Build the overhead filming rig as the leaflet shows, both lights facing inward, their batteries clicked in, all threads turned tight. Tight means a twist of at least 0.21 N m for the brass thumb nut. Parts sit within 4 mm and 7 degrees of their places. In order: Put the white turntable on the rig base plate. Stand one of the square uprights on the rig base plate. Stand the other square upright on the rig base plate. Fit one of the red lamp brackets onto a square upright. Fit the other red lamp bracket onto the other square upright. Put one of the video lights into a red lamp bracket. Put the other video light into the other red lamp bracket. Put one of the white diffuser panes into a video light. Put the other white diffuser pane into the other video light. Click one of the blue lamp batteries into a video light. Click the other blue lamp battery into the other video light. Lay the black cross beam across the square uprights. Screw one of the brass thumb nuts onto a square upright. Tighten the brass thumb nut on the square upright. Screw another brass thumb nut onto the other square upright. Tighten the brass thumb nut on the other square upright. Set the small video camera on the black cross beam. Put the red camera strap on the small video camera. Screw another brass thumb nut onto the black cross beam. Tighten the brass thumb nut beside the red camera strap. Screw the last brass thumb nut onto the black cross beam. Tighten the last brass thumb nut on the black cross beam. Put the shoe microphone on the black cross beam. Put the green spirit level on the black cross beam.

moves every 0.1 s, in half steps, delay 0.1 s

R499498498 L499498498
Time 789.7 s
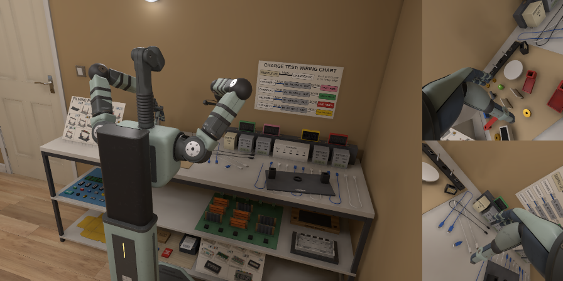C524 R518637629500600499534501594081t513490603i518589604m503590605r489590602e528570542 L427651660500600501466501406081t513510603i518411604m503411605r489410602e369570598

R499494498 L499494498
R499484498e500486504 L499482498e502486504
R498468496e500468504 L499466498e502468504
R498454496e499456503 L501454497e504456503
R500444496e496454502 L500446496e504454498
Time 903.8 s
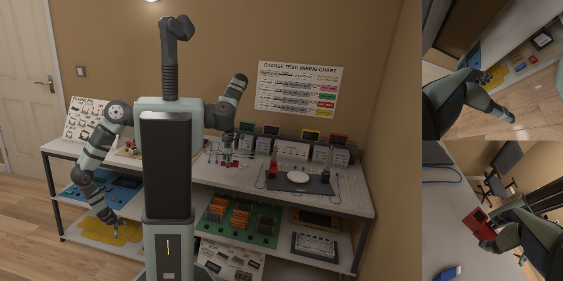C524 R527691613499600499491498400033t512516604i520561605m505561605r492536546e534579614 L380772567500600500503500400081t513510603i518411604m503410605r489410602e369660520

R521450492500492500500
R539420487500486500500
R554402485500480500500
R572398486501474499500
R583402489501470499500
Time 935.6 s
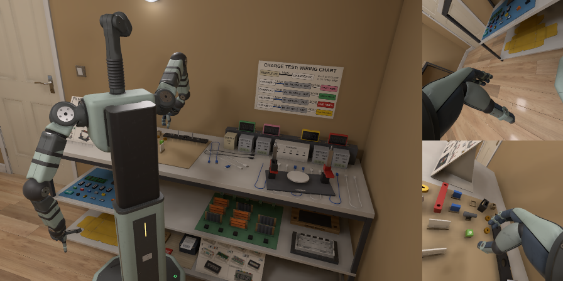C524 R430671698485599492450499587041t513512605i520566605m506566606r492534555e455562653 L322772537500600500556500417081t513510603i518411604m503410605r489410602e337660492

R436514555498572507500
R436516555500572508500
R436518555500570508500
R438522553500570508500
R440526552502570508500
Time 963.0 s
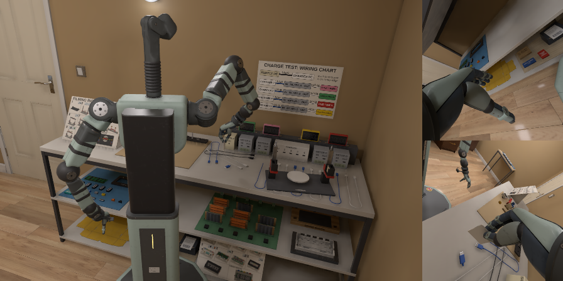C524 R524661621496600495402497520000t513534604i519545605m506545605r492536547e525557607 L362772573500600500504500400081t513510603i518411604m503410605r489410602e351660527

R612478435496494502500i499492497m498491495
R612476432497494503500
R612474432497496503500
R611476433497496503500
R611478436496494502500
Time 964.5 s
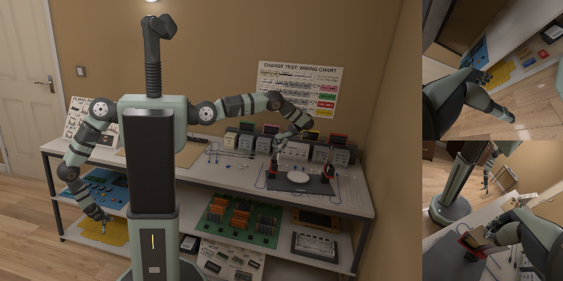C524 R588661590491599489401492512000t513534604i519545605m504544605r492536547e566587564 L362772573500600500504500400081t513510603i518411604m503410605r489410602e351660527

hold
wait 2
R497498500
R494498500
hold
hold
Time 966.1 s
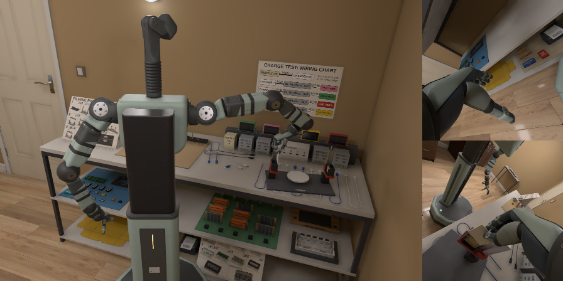C524 R587661591492599488401493509000t513534604i519545605m504544605r492536547e566587565 L362772573500600500504500400081t513510603i518411604m503410605r489410602e351660527

R497512503499496499500
R496508502500498500500
R493504502t501517493i499490496
R493500505
R496498507
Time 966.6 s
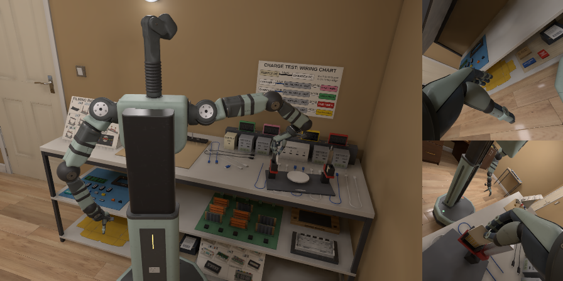C524 R586663592492599487400493507000t513534604i520545605m504544605r492536547e566588568 L363772573500600500504500400081t513510603i518411604m503410605r489410602e351660527

R499500504504500498500
R499502499510500498500
R497504492515500498500
R497504489517500499500
R498506487515500498500
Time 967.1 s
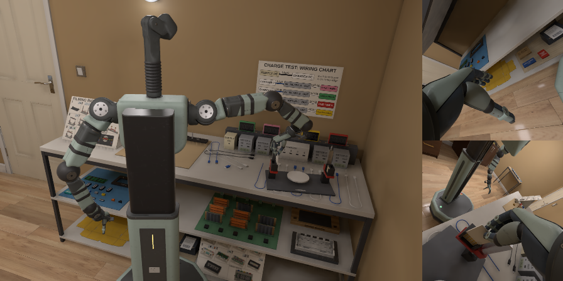C524 R586664592493600496400493506000t513534604i521544605m504544605r492536547e566588566 L362772573500600500504500400081t513510603i518411604m503410605r489410602e351660527

R498508487513500498500
R498508490
R498508493503500500500
hold
hold
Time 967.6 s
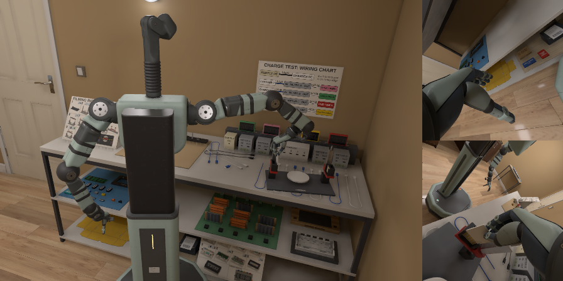C524 R586664591495600503400495505000t512534604i521544605m504544605r492536547e566587566 L362772573500600500504500400081t513510603i518411604m503410605r489410602e351660527

R500506494499500501500
hold
hold
R498500496
R498492496
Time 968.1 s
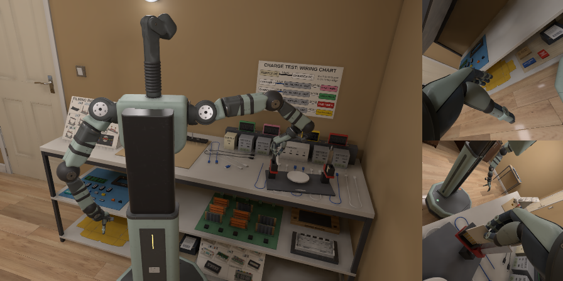C524 R586664591494600502400494505000t512534604i521544605m504544605r492536547e566587565 L362772573500600500504500400081t513510603i518411604m503410605r489410602e351660527

R500486497t503517493i496491496e498484496
R500482497e496478496
R497486497
R496492499
hold
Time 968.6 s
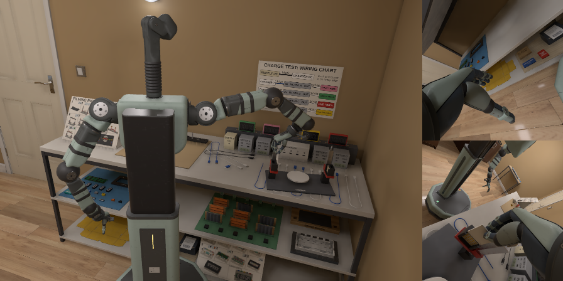C524 R586661590494600502400494505000t512534604i519545605m504544605r492536547e565584565 L362772573500600500504500400081t513510603i518411604m503410605r489410602e351660527

hold
hold
hold
hold
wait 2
R501496501494502503500
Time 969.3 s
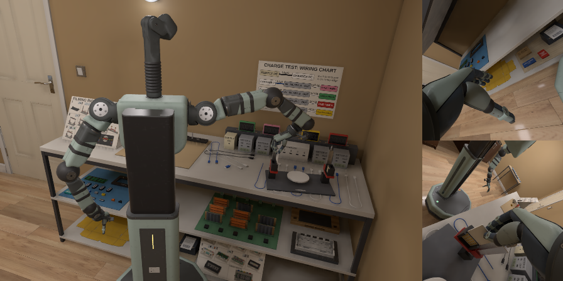C524 R586661591494600502400494505000t512534604i519545605m504544605r492536547e565583565 L362772573500600500504500400081t513510603i518411604m503410605r489410602e351660526

R502494504487504505500
R502494504487504505500
R500492503487504505500
R499494501492502503500
hold
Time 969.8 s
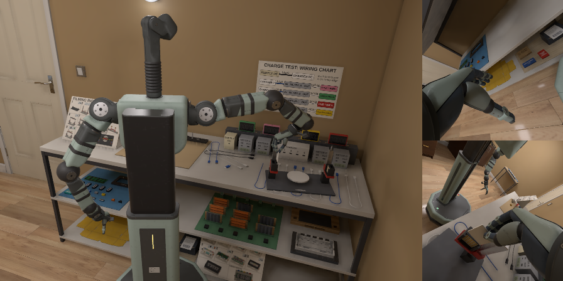C524 R587660591490599493401490509000t512534604i519545605m504544605r492536547e566586564 L363772573500600500504500400081t513510603i518411604m503410605r489410602e351660526

hold
hold
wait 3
R499504499498500496500
R497512497497498494500
R496514499
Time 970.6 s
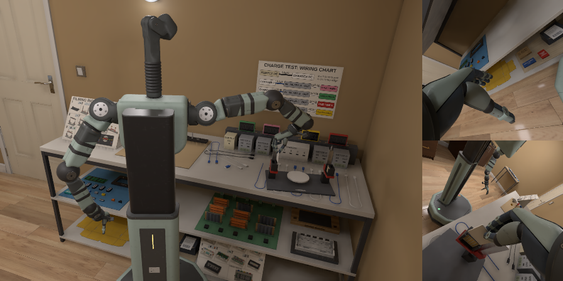C524 R587661591492599491401492509000t512534604i519545605m504544605r492536547e566586565 L362772573500600500504500400081t513510603i518411604m503410605r489410602e351660526

R497512500
R496508502
R492504503
R492500506
R496498507501500499500
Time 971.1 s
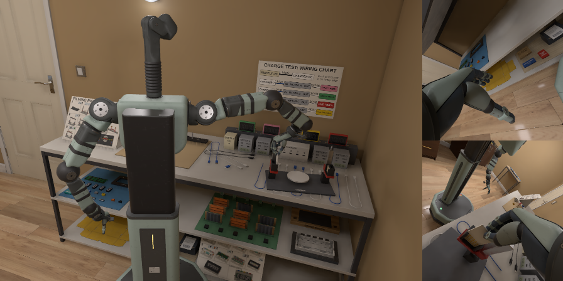C524 R586663592492599491401493508000t512534604i519545605m504544605r492536547e566587567 L363772573500600500504500400081t513510603i518411604m503410605r489410602e351660526

R499498504504500498500
R500500497510500498500
R498504490515500498500
R498506487517500497500
R497506489515500498500
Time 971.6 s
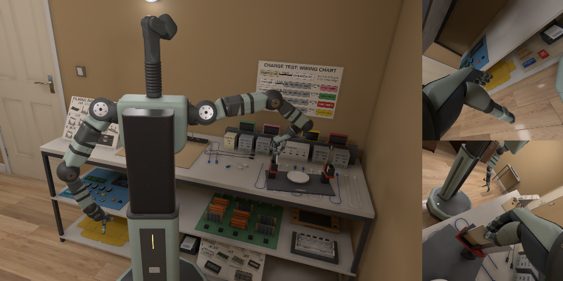C524 R586664592494600499401494508000t512534604i519545605m504544605r492536547e566586566 L362772573500600500504500400081t513510603i518411604m503410605r489410602e351660526

R498506490513500498500t501517493m500492496
hold
R497500497503500500500
hold
hold
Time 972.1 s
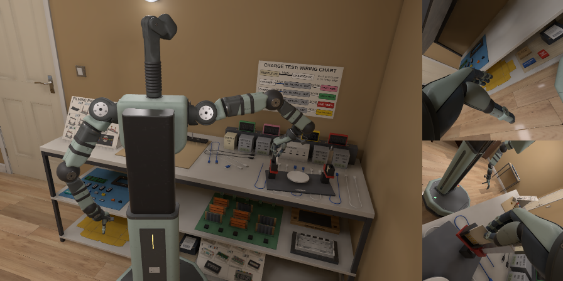C524 R586665590495600506400494507000t512534604i519545605m505545605r492536547e566586565 L362772573500600500504500400081t513510603i518411604m503410605r489410602e351660526

hold
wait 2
R500510500
R500524500
R499530499
R499528501
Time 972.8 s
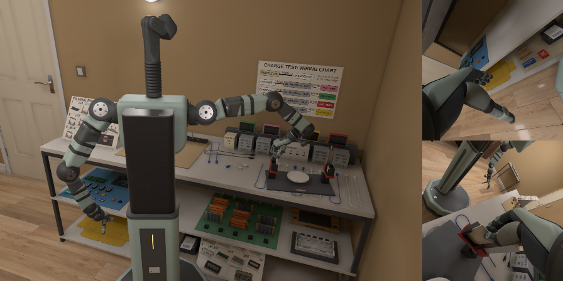C524 R587669591495600506400494508000t512534604i519545605m505545605r492536547e566588565 L362772573500600500504500400081t513510603i518411604m503410605r489410602e351660526

R499522501
R497514500
hold
hold
hold
Rt502513495i499493497m500494497
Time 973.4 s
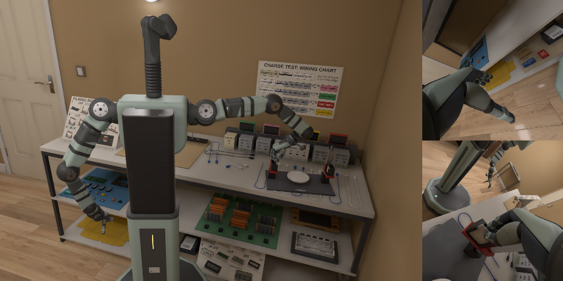C524 R587673591495600506400494508000t512533604i519545605m505545605r492536547e567591566 L362772573500600500504500400081t513510603i518411604m503410605r489410602e351660526

Rt501504499i500497499m500498499
Rt500499500i500501500m500501500
R499500499
Rm500501500
Rt500499500i500501500m500501500
Rt500497500i500503500m500503500
Rt500494500i500506500m500505500r500499503
Ri500506500m500505500r500498505
